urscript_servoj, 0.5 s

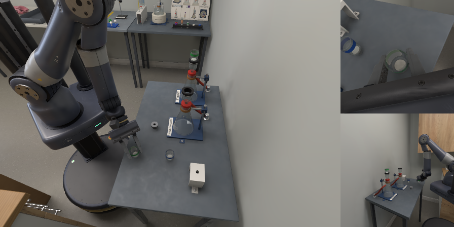R joints -46 53 130 -128 52 4, 387 137 58, 76 -11 -64, -16 -99 -1, 37. Torso joints 516. Camera 688 43 627, -48 45 -75, 68 74 1
servoj([-0.7964, 0.9192, 2.2706, -2.2287, 0.9018, 0.0630])
rq_move(169)
set_torso([0.516])

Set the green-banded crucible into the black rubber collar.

servoj([-0.8898, 0.5663, 2.2186, -1.9808, 0.6761, -0.4265])
rq_move(195)
